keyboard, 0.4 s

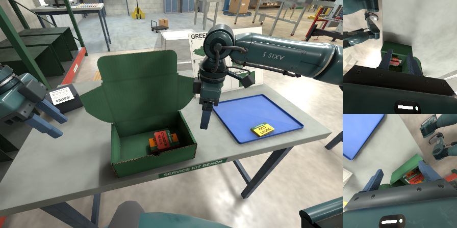R 105 311 352, 0 100 -1, -22 -1 -98, 96. L -281 271 261, 33 94 9, -25 0 97, 40. Base. Camera 1250, 0 66 75, 100 0 0

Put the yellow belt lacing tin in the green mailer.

R> d105 f13 w25 e20
